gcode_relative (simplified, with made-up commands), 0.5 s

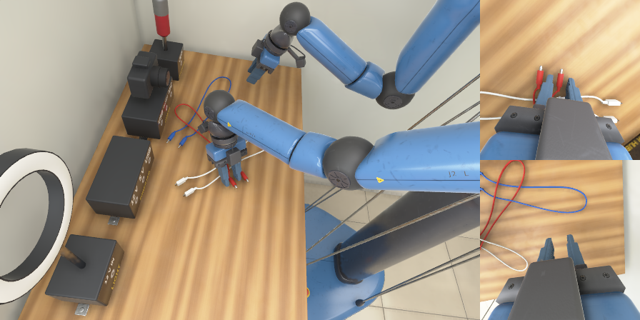R 447 -322 122, 34 -10 -94, 0 -99 10, 28. L 469 -9 16, -23 30 -93, 79 62 0, 28. Base. Camera 482 405 731, -4 -56 -83, -99 -10 11

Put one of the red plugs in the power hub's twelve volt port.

T2 G91 G1 X0.4 Y-0.5 Z2.0 A0.0 B0.0 C0.0 S0.0
